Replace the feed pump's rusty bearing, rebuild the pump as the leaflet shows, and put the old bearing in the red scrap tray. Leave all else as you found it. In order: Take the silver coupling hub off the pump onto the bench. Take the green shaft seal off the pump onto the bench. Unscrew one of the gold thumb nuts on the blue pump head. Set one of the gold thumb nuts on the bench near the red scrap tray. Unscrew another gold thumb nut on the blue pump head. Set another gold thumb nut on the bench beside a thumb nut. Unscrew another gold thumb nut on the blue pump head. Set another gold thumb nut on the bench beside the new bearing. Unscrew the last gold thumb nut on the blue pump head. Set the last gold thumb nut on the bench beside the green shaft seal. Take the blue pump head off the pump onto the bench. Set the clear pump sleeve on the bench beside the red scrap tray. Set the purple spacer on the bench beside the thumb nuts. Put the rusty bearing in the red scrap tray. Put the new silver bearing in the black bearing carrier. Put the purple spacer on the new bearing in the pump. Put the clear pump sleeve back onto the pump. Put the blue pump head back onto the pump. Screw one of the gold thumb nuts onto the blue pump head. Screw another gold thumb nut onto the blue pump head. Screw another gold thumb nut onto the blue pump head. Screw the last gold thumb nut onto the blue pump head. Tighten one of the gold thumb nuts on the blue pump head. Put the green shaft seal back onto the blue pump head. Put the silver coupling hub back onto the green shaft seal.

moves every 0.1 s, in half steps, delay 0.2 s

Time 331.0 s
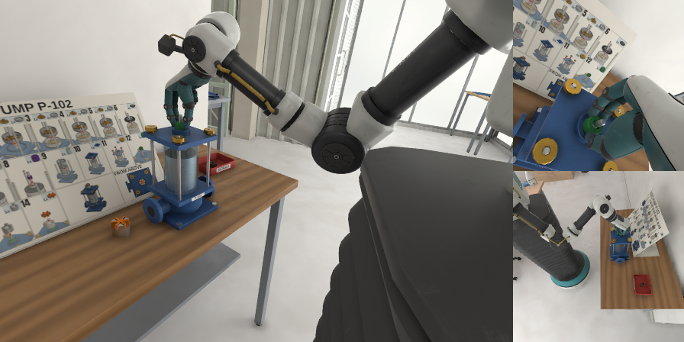C525 R460550415501600499426501567018t514528624i524562625m506561625r490543556l478542551e544539374

Rt502511497i499496499m500496498
R501508498498498499500t501504500i500499500m500498500
Rt500499500i500501500m500501500
R501506498500500497500t500497500i500504500m500503500
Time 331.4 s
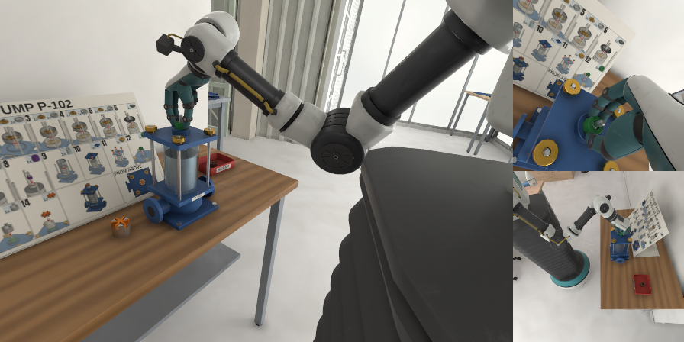C525 R460550415501600499427501568018t514528624i524561625m506561625r490543556l478542551e543539373

R503500497501500498500t500496499i500506500m500506500
R503492497502500501500t501494500i500510501m500512501r500500503l501498502
R503482497503500503500t501497500i500511501m500512501r500499504l500499503
R501476496505500504500m500507501r500498507l500498505
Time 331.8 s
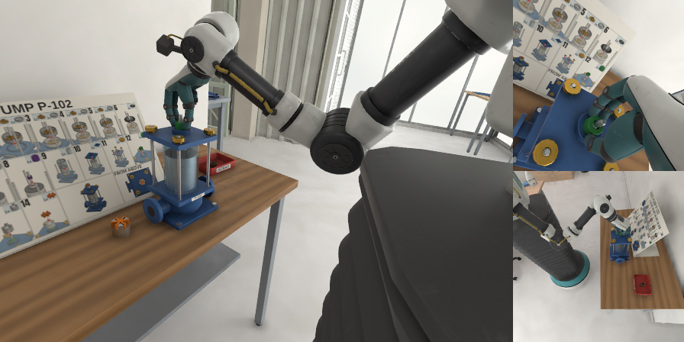C525 R460550415501600499427501568026t514524624i524564624m506565624r490543556l478542551e543539373

R501476496505500504500i500501500m501500500l500499504
R501482496m500498500r499501503l500500502
R501488498502500501500m500498500r500500502l500500502
Rr500500502
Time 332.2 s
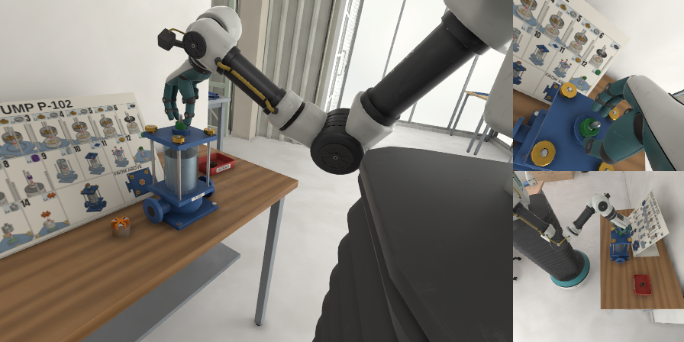C525 R460546415498600501427498568036t514522624i524573625m506573625r490541563l478539556e543539373

hold
Rr500499501l501500501
Rr500499501l501500501
Rt501511500i500489500m500489500l501500501
R501496496502498501500
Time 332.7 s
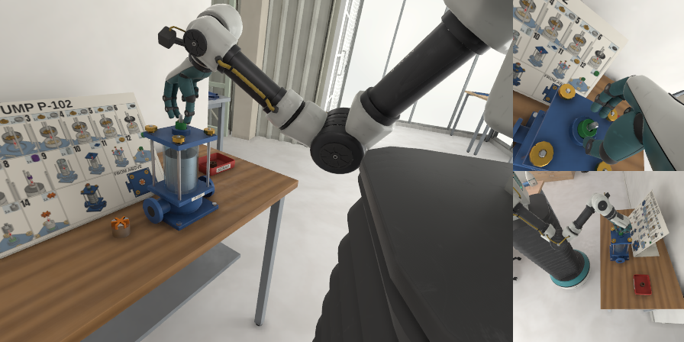C525 R460545415498600502427497568035t514522624i524572625m506572625r490541566l479539558e543539374

Rt500501500i499500500m500499499
R503496497500500500500t500506499i499499500m500497499r500500499
R503500497t500499500i500499500m500499500r499500500
R503504497t500506498i500495499m500495499r500500499l500500499
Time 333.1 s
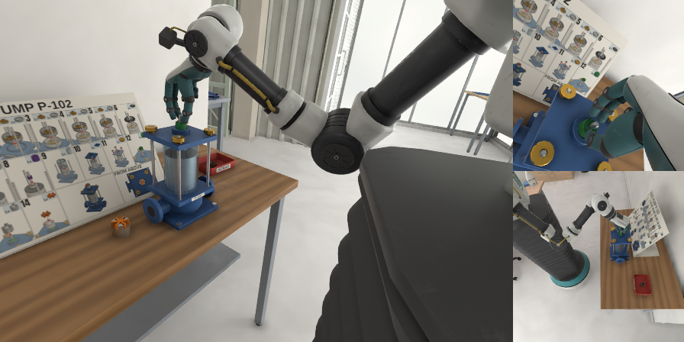C525 R460545415498600502426497567021t515529624i523565625m506564625r490540566l479539559e544539373

R503508497t501509497i500494498m500494498r500500497l500500497
R503506497502500501500t501512497i499494499m500494498
R503506497t500504499i500498500m500497499r500500497l501500498
R503508497t500501500i500501501m500498500r500500497l500500498
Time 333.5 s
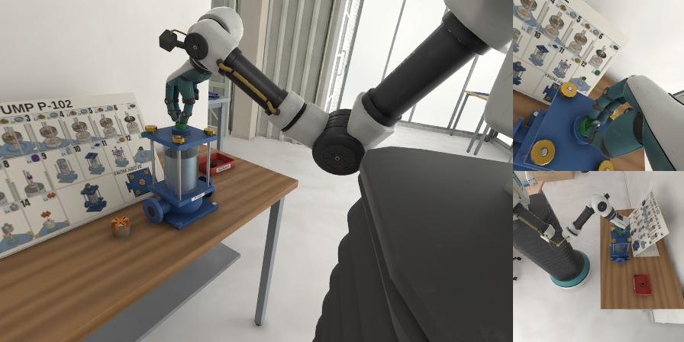C525 R460547415498600502427497568011t515535623i523560624m506560624r490540565l479539558e544539373

R501510498498492499500i500501500r500501498l500501498
R500510497498478499500
R500510497498484499500
R501510496498506499500
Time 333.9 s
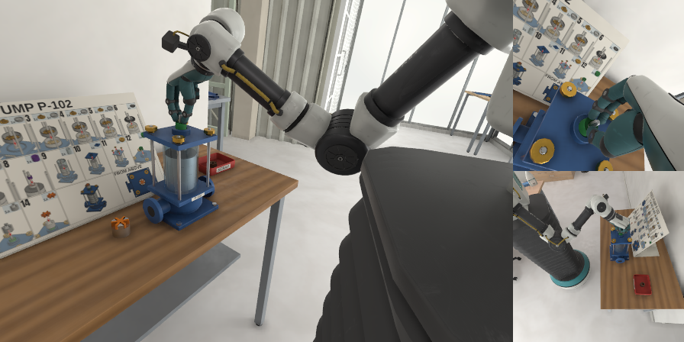C525 R460547415497600503424496565009t516535623i523559624m506560624r490540561l479540555e545539374

R501506496498520499500
R499500494
R500494497
R500490497t500502500i500499500m500497499r500501499
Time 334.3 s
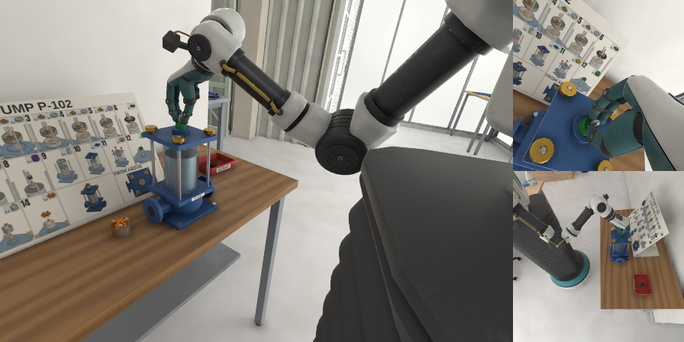C525 R460547415497600502426496567010t516536623i523560624m506561625r490541561l479540554e545539374

R500488497t500503499m500497498
R501490496t500504499i500498500m500497499r500501498l500501498
Rt501507498i500496499m500496499r500501497
Rt501507498m500496499l500501498
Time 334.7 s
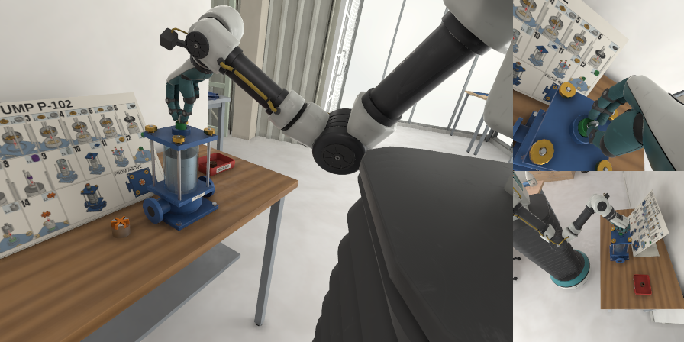C525 R460546415498600502427497568007t515536623i523559624m506558624r490541560l479541554e544539374

Rt501508498i499496499m499496499r499501498
Rt500503499i500499500m500499500r499501498l500500499
R500500500t500502500l500500499
R500506500m500501501
R500510500t500501500m500501501r500500501l501500501
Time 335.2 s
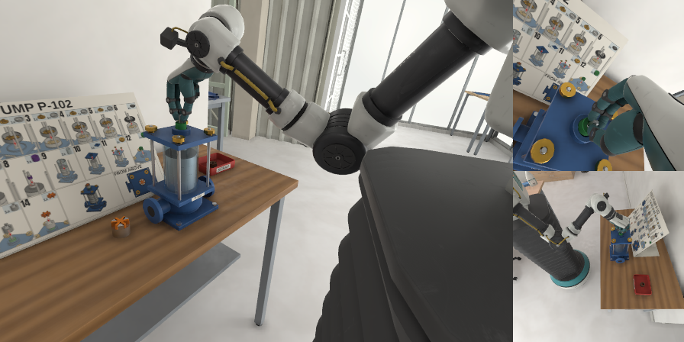C525 R461546414497600502426497568002t515538623i523556624m506553623r490543557l478542552e544539374

R501510498t500501500i500501501m500501501r500499502l501499502
R501508498t501500500m500501501r500499503l501499502
R500508497500506500500t500499501m500501501r500499503l500499502
R500508497500534500500t500497501i500502501m500502501r500499504l500499503
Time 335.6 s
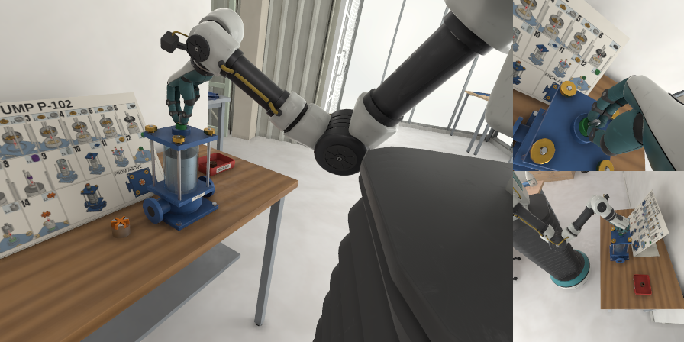C525 R460547415497600502426497568004t515537623i523556624m506555624r490542557l478541552e545540374

R501508498498554499500r500499504l501499503
R500508497500516497500r500499503l501499503
R501508498501458496500t501500500i501502500m500500501r500500502
R503508500501422496500t501500500i501504501m500504501
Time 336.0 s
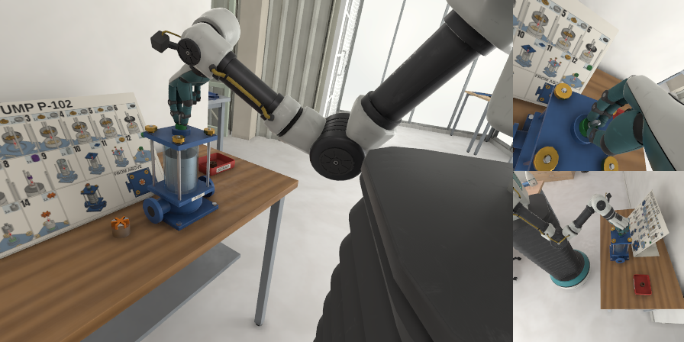C525 R460547415496600503441496581006t514535624i523556625m506556625r490541562l478540556e541540368

R504508498500424497500t500501500i501502501m500501501r500500501l500500501
R503508497500480500500
R501508496497536500500t499499500i500503500m500503500
R499508492498544499500t499500500i500501500m500499500
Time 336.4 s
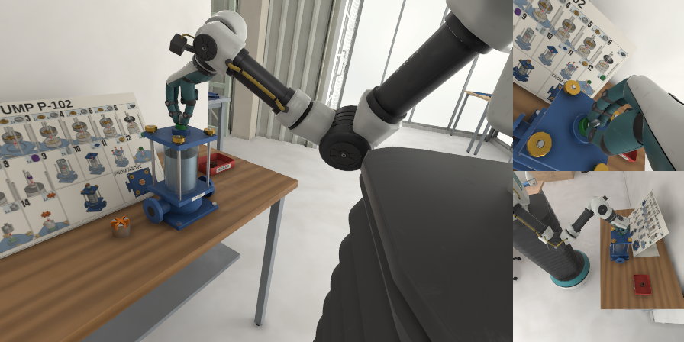C525 R460547415497600503415496553007t516535624i523557625m506557625r490541564l479539558e549538379

Rt500499500i500503501m500503500
hold
hold
R503496500t501497501i501505501m500504501
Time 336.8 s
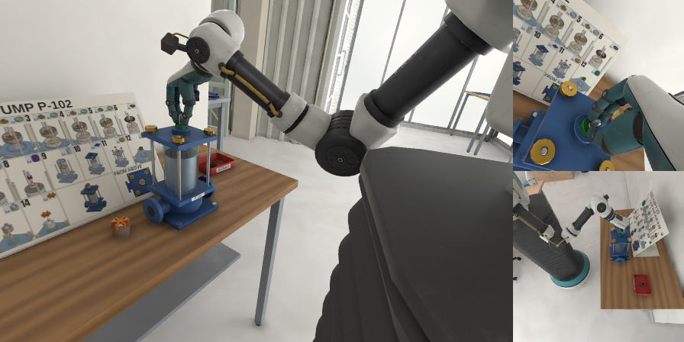C525 R460547415497600503426495568006t514535624i523557624m506556624r490541564l479539558e545540373

R501482498t501489501i501513501m500511501r500500501l500500501
R500460497t500480501i500521501m500520501r500500502
R499442494t500480500i500520500m500519500
R493442487
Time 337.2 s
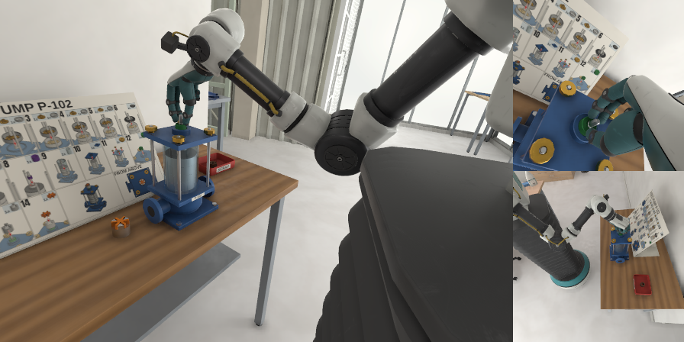C525 R461546415498600503426496568017t515531625i524563625m506564625r490541564l479539558e545539374

R485454477500498500500
R467476461498496499500
R455496448498496499500m500501500
R443520436498494499500t500499500
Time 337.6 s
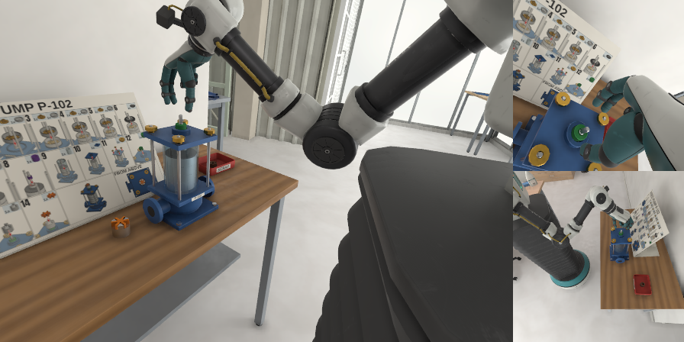C525 R459537413497600503426496567055t515512625i524582625m506582625r490541566l478539559e538537373

R439538433500492500500
R442556432501490498500
R448568437500490500500
R454580445500488500500
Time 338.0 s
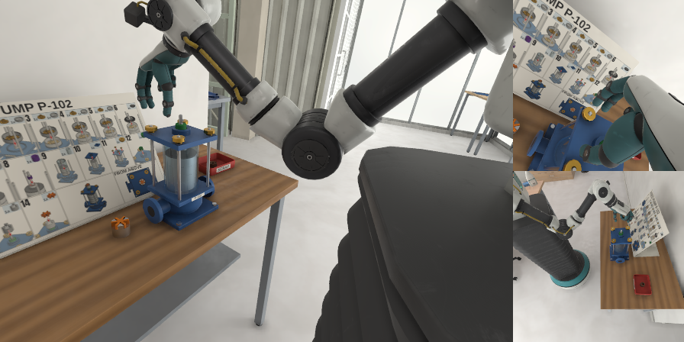C525 R448540402498600501423498564057t515511625i524583625m506583625r490541566l478539559e528538359

R461586453500488500500
R466594460500490500500
R472598465500490500500
R479600472500490500500
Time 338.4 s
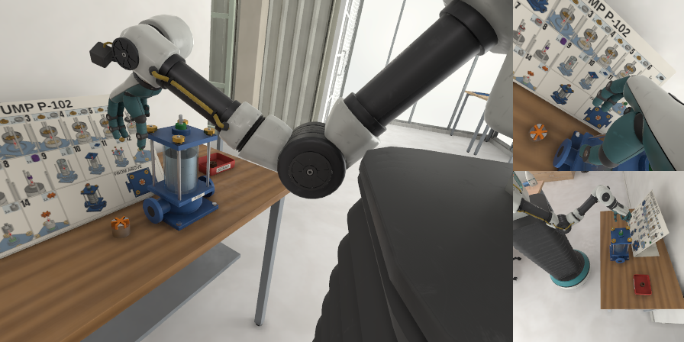C525 R438556391499600501418499558057t515511625i524583625m506583625r490541566l478539559e526540347

R485592480500492500500
R492584488500494500500
R498572493500496500500
R501560496499496502500
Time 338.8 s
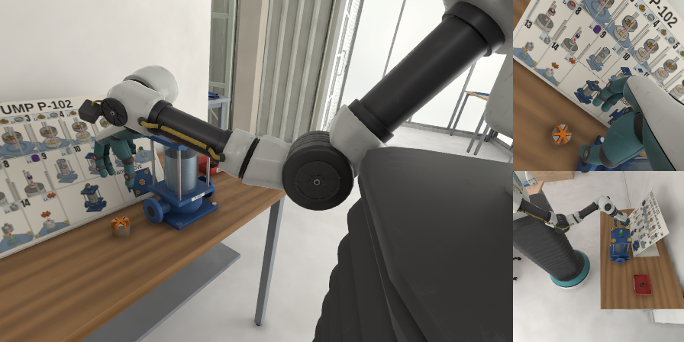C525 R433576385500600501415500552057t515511625i524583625m506583625r490541566l478539559e527541343

R501548496
R500530497
R501520498
hold
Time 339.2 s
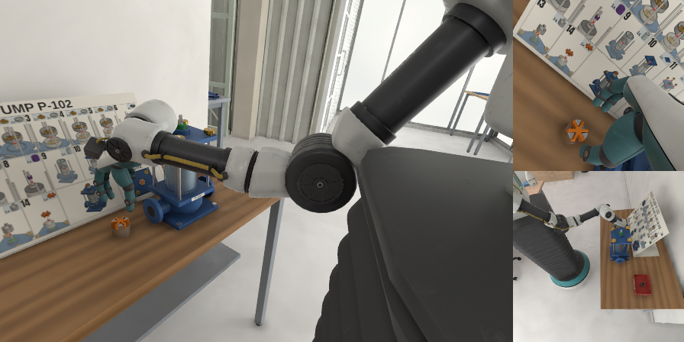C525 R432589384500600500413500550057t515511625i524583625m506583625r490541566l478539559e528542343

R501500498
hold
hold
R501506498
R504518498
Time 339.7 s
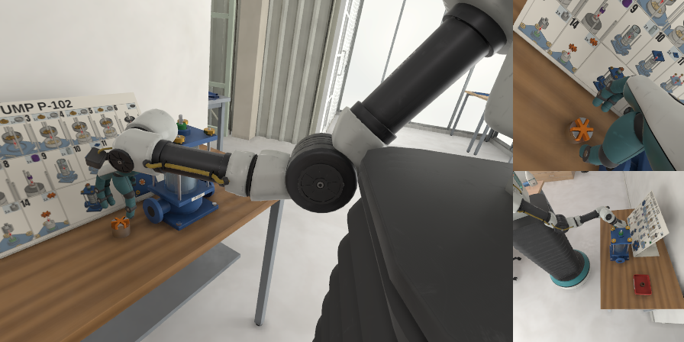C525 R432593384500600500413500550057t515511625i524583625m506583625r490541566l478539559e528542343

R504534498
R504542498501498498500
R501542498
R501534498500500500500
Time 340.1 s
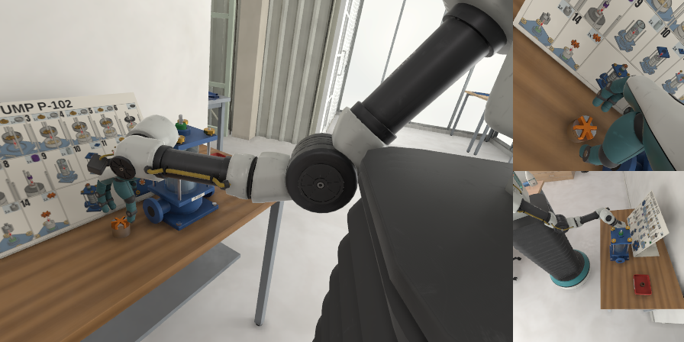C525 R433597384500600500413500550057t515511625i524583625m506583625r490541566l478539559e528542343

R501526498
R501516498
R501506498
hold
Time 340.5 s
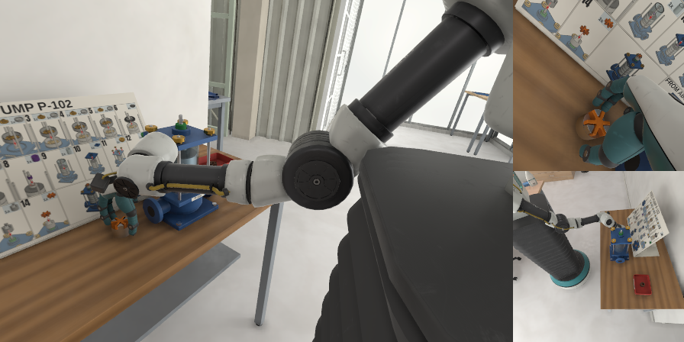C525 R433605384500600500413500550057t515511625i524583625m506583625r490541566l478539559e527541343

hold
Rt500506500i500494500m500494500
R503496497500498500500t500512500i500488500m500488500
Ri500488500m500488500
R501496498500500500500t500511500i500487500m500488500
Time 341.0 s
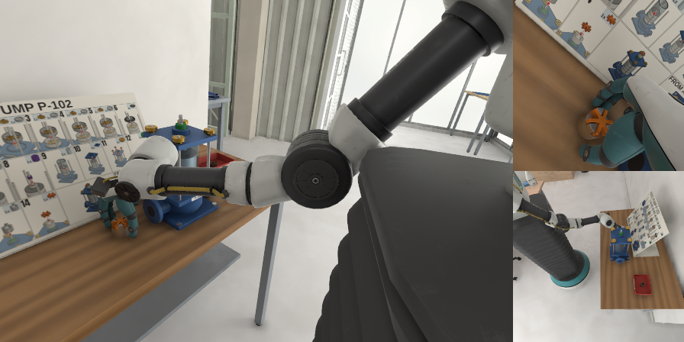C525 R433606384500600500413500550055t515512625i524581625m506582625r490541566l478539559e526541343

Rt500510500i500494500m500495500
Rt500499500i499499500m500494500
Rt501505499i499496499m500498499
R501496498t502513497i499492498m500494498r500500497l501500498
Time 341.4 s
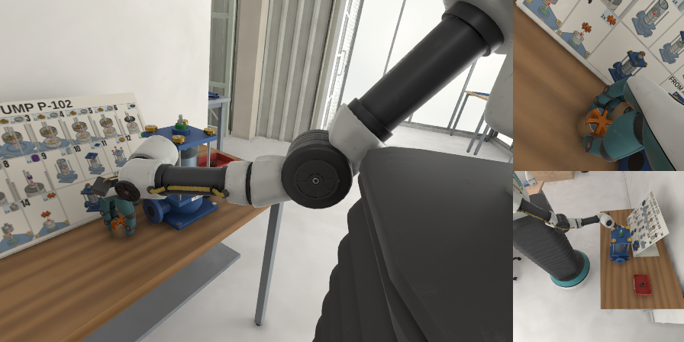C525 R433606384500600500413500549030t514523625i525569626m506568626r490541566l478539559e526541343

R501484498t502521494i499489497m500492496
R501468498t502522494i498489497r500500497l501500497
R501444498t502522494i498487497m500490497r500500497
R503426497m500490497l501500498
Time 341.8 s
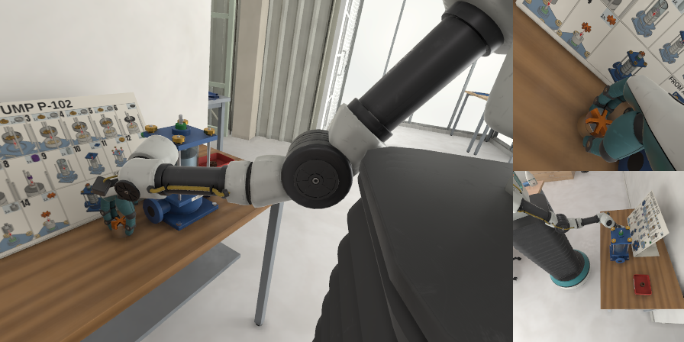C525 R433605384500600500413500549029t515524625i524568626m506566625r490540564l479539558e527541343

R503406500r500500497l500500498
R505392504l500500498
R509384508500502500500r500501497l500500498
R512380510
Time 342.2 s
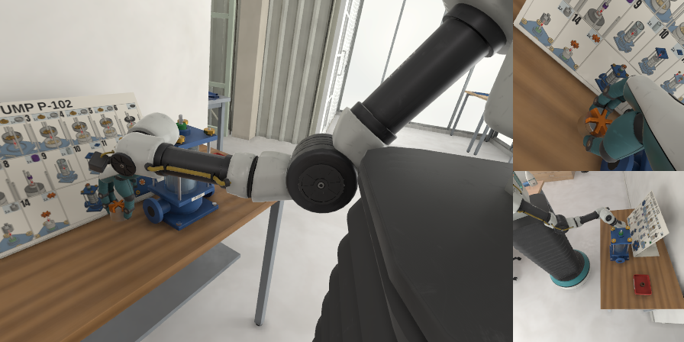C525 R433592384500600500413500549028t515524625i524568626m506566625r490540561l479539555e529542343

R516382515r500501498l500501498
R521380522
R527384530r500501498l500501499
R534388535
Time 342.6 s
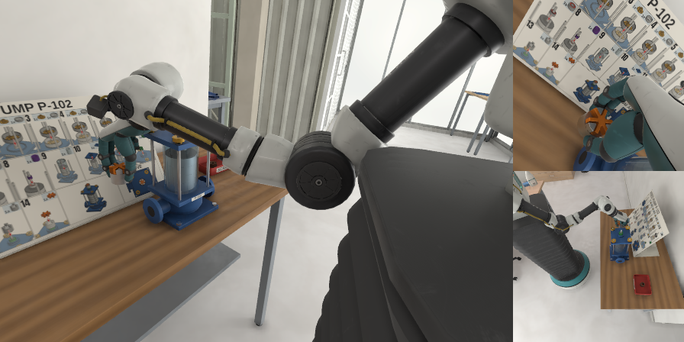C525 R435569387500600500413500550028t515524625i524568626m506566625r490541558l479540552e528541345

R542392544
R551404551r499501499l500501499
R556418561
R561434565
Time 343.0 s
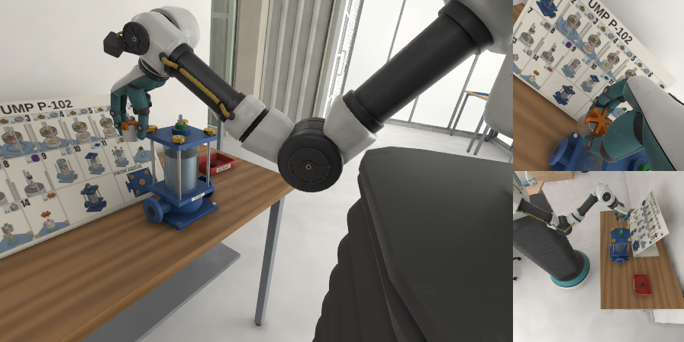C525 R442548394500600500413500550028t515524625i524568626m506566625r490542556l478541551e526538354

R561456562
R557476557500502500500
R546496545
R535510533
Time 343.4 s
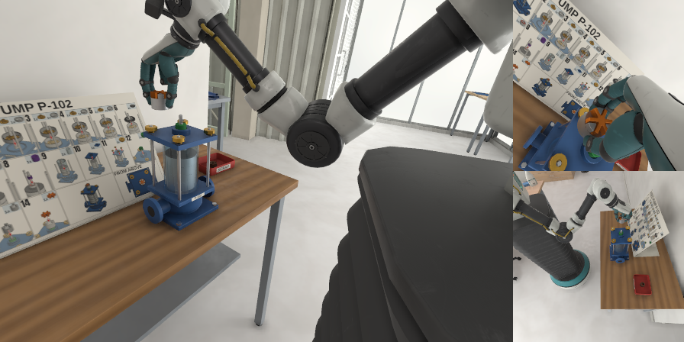C525 R452535405500600500413500550028t515524625i524568626m506566625r490543556l478542551e533535372

R517516517
R506516505
R501508498
hold
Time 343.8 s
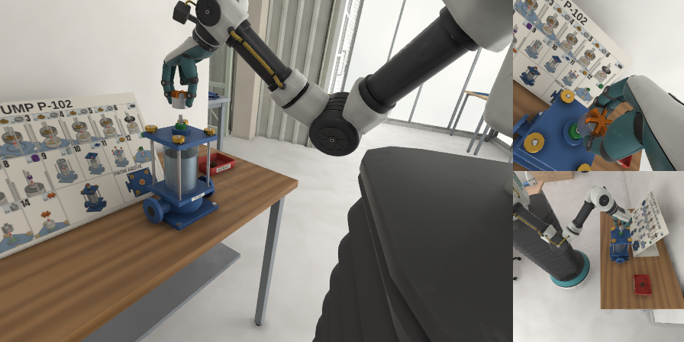C525 R460536415500600500414500551028t515524625i524568626m506566625r490543556l478542551e544533382

R501496498
hold
hold
R501498498499498502500
R501500498
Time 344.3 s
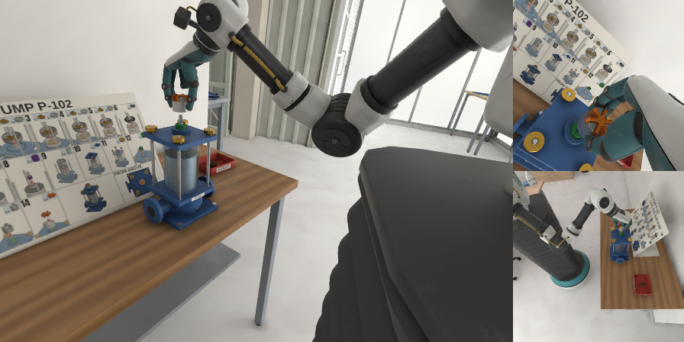C525 R460538415500600500414500551028t515524625i524568626m506566625r490543556l478542551e545534382

R501502498499498502500
R501504498496498502500
R501506498
R501508498
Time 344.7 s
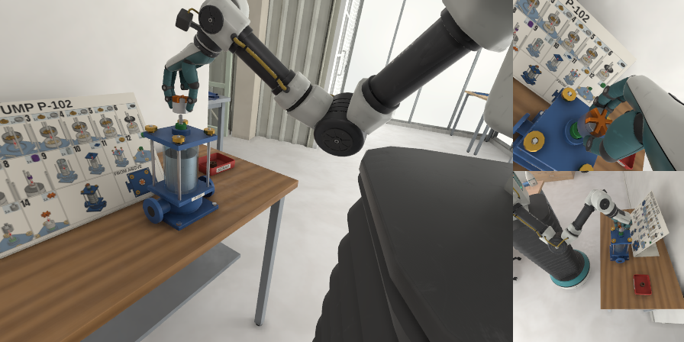C525 R460539415499600499413500550028t515524625i524568626m506566625r490543556l478542551e546534383

R500510497
R501512496
R501514496
R503514497
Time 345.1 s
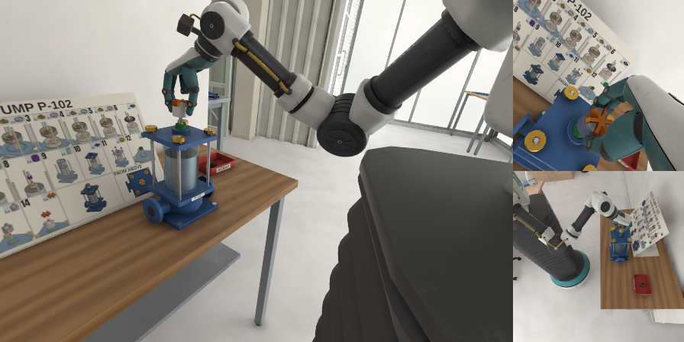C525 R460541415499600498413500549028t515524625i524568626m506566625r490543556l478542551e548534384

R501512498
R501510498
hold
R501500496
